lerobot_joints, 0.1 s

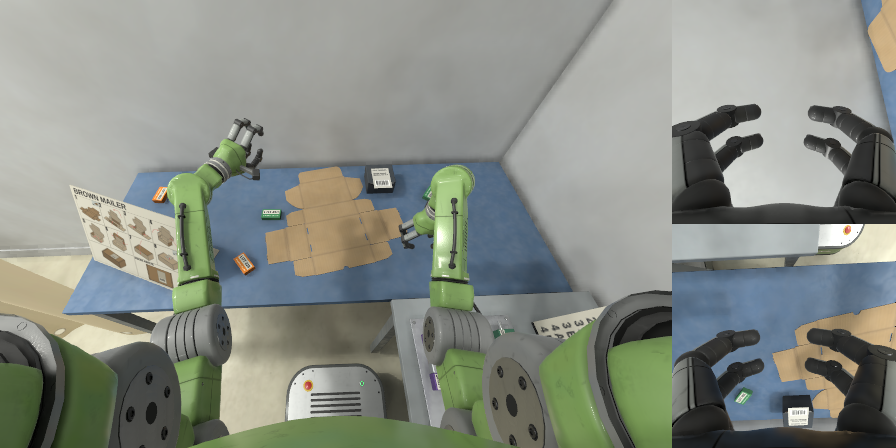R joints 10 -19 71 59 58 -145 -42, 471 -267 215, -1 1 -100, 1 100 1, 46, tips 18 -31 131, 18 31 131, -18 31 131, -18 -31 131. L joints 15 -21 85 38 79 -50 -65, 707 199 419, 90 -41 -13, -2 26 -96, 46, tips 18 31 131, 18 -31 131, -18 -31 131, -18 31 131. Torso joints 841. Base. Head -2 56. Camera 103 -4 875, 56 -2 -83, -3 -100 0
{"right_j1.pos": 10.1, "right_j2.pos": -18.9, "right_j3.pos": 70.7, "right_j4.pos": 59.0, "right_j5.pos": 57.9, "right_j6.pos": -144.8, "right_j7.pos": -42.0, "right_grip.pos": 36, "right_thumb_x.pos": 18.4, "right_thumb_y.pos": -31.1, "right_thumb_z.pos": 130.6, "right_index_x.pos": 18.4, "right_index_y.pos": 30.8, "right_index_z.pos": 130.5, "right_middle_x.pos": -18.4, "right_middle_y.pos": 30.8, "right_middle_z.pos": 130.5, "right_ring_x.pos": -18.4, "right_ring_y.pos": -30.7, "right_ring_z.pos": 130.7, "left_j1.pos": 14.7, "left_j2.pos": -21.0, "left_j3.pos": 84.5, "left_j4.pos": 37.8, "left_j5.pos": 79.2, "left_j6.pos": -50.2, "left_j7.pos": -64.7, "left_grip.pos": 36, "left_thumb_x.pos": 18.4, "left_thumb_y.pos": 31.1, "left_thumb_z.pos": 130.9, "left_index_x.pos": 18.4, "left_index_y.pos": -30.8, "left_index_z.pos": 130.7, "left_middle_x.pos": -18.4, "left_middle_y.pos": -30.8, "left_middle_z.pos": 130.7, "left_ring_x.pos": -18.4, "left_ring_y.pos": 30.7, "left_ring_z.pos": 130.7, "t1.pos": 840.8, "forward.pos": 0.0, "left.pos": 0.0, "turn_left.pos": 0.0, "pan.pos": -1.9, "tilt.pos": 56.0}

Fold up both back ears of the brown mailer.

{"right_j1.pos": 7.2, "right_j2.pos": -17.2, "right_j3.pos": 70.1, "right_j4.pos": 57.5, "right_j5.pos": 57.3, "right_j6.pos": -143.6, "right_j7.pos": -39.9, "right_grip.pos": 36, "right_thumb_x.pos": 18.4, "right_thumb_y.pos": -30.7, "right_thumb_z.pos": 130.4, "right_index_x.pos": 18.4, "right_index_y.pos": 31.1, "right_index_z.pos": 130.6, "right_middle_x.pos": -18.4, "right_middle_y.pos": 31.1, "right_middle_z.pos": 130.6, "right_ring_x.pos": -18.4, "right_ring_y.pos": -30.3, "right_ring_z.pos": 130.8, "left_j1.pos": 16.0, "left_j2.pos": -18.0, "left_j3.pos": 84.5, "left_j4.pos": 35.1, "left_j5.pos": 70.7, "left_j6.pos": -71.3, "left_j7.pos": -56.4, "left_grip.pos": 37, "left_thumb_x.pos": 18.4, "left_thumb_y.pos": 31.1, "left_thumb_z.pos": 130.8, "left_index_x.pos": 18.4, "left_index_y.pos": -31.0, "left_index_z.pos": 131.1, "left_middle_x.pos": -18.4, "left_middle_y.pos": -31.0, "left_middle_z.pos": 131.1, "left_ring_x.pos": -18.4, "left_ring_y.pos": 31.0, "left_ring_z.pos": 131.1, "t1.pos": 841.6, "forward.pos": 0.0, "left.pos": 0.0, "turn_left.pos": 0.0, "pan.pos": -1.9, "tilt.pos": 56.0}
